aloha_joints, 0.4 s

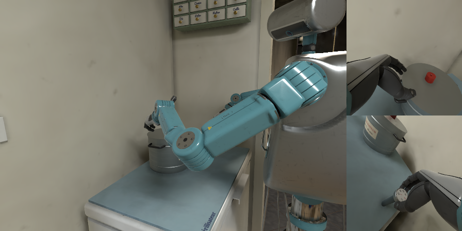R joints 62 68 -72 82 95 -42 -24, 516 -412 138, 0 0 -100, 87 49 0, 36, tips 15 19 125, 24 70 126, 6 70 126. L joints 52 29 -45 91 44 -53 71, 613 87 251, 15 -71 -69, -98 -21 1, 58, tips 15 -10 124, 21 -83 125, 4 -84 125. Torso joints 415. Base. Camera -12 837 504, 57 -80 -19, -81 -58 -4
[0.916, 0.514, -0.780, 1.581, 0.773, -0.921, 1.244, 0.61, 0.015, -0.010, 0.124, 0.021, -0.083, 0.125, 0.004, -0.084, 0.125, 1.077, 1.188, -1.259, 1.430, 1.655, -0.730, -0.422, 0.38, 0.015, 0.019, 0.125, 0.024, 0.070, 0.126, 0.006, 0.070, 0.126, 0.415, 0.000, 0.000, 0.000]

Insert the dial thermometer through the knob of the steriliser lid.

[0.916, 0.515, -0.779, 1.584, 0.773, -0.923, 1.245, 0.61, 0.015, -0.010, 0.124, 0.021, -0.084, 0.125, 0.004, -0.084, 0.125, 1.159, 1.219, -1.304, 1.469, 1.665, -0.765, -0.391, 0.20, 0.018, 0.047, 0.117, 0.023, 0.056, 0.122, 0.006, 0.056, 0.121, 0.414, 0.000, 0.000, 0.000]
